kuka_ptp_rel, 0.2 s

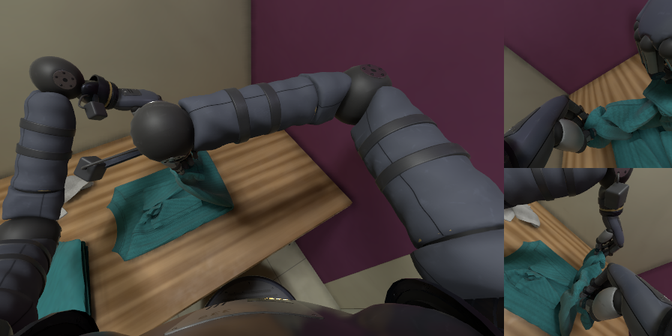R joints 90 0 -85 112 54 -93 82, 400 139 241, 2 -4 -100, 90 43 0, 0, tips 16 39 124, 22 51 126, 3 46 124, -13 47 121, -28 49 109. L joints 42 36 -16 102 70 -91 -21, 553 212 224, 4 -8 -100, -58 81 -9, 0, tips 18 -42 123, 19 -59 125, 3 -51 127, -13 -48 122, -28 -49 110. Torso joints 708. Base. Head -5 54. Camera 123 -6 610, 58 -5 -81, -8 -100 0

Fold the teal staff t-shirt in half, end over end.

R: PTP_REL {A1 0.11, A2 2.25, A3 0.12, A4 1.61, A5 0.24, A6 -0.51, A7 0.95}
L: PTP_REL {A1 2.08, A2 -2.53, A3 -2.07, A4 -2.04, A5 -0.40, A6 -0.05, A7 -0.72}
SET_torso({t1 -1.0})
SET_base({forward 0.0, left 0.0, turn_left 2.12})
